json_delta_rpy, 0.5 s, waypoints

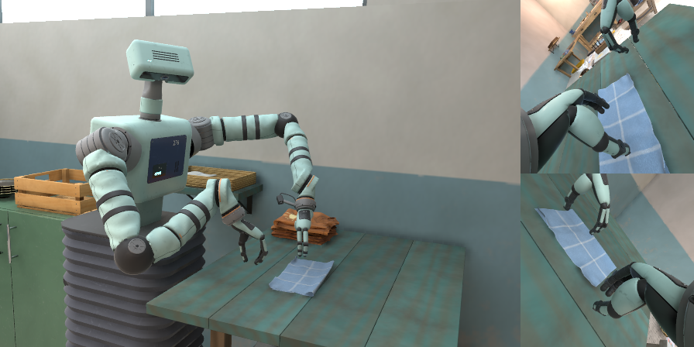R 414 -61 879, -3 -1 -100, 98 21 -3, 19, tips 13 24 105, 18 55 105, 3 56 105. L 498 107 873, -1 1 -100, -40 92 2, 66, tips 13 0 105, 18 -79 105, 3 -79 105. Base. Camera 935 -1215 1324, -39 90 -16, 91 40 3

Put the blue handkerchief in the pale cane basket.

{"right": {"position": {"x": -0.4, "y": -6.0, "z": 7.8}, "rotation": {"roll": 0.3, "pitch": -1.5, "yaw": 1.8}, "grip": 0.23, "thumb": {"thumb_x": 0.0, "thumb_y": -0.2, "thumb_z": 0.0}, "middle": {"middle_x": 0.0, "middle_y": -0.8, "middle_z": 0.0}}, "left": {"position": {"x": 18.5, "y": -24.4, "z": -14.7}, "rotation": {"roll": -1.2, "pitch": -1.1, "yaw": -17.1}, "thumb": {"thumb_x": 0.1, "thumb_y": 0.2, "thumb_z": 0.0}, "index": {"index_x": 0.0, "index_y": -0.2, "index_z": 0.0}, "middle": {"middle_x": 0.0, "middle_y": -0.2, "middle_z": 0.0}}, "base": {"forward": 0.1, "left": 0.1, "turn_left": 0.0}}
